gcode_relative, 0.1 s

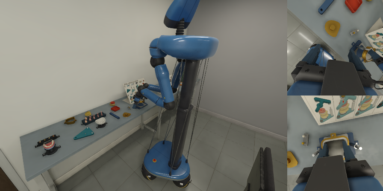R 484 -9 950, 42 0 -91, 0 -100 0, 48. L 343 223 1015, 42 1 -91, 54 -81 24, 94. Base. Camera -467 978 1622, 61 -68 -41, -74 -67 1

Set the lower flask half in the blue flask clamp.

T1 G91 G1 X0.1 Y0.3 Z-9.2 A0.0 B0.0 C0.0 S52.7
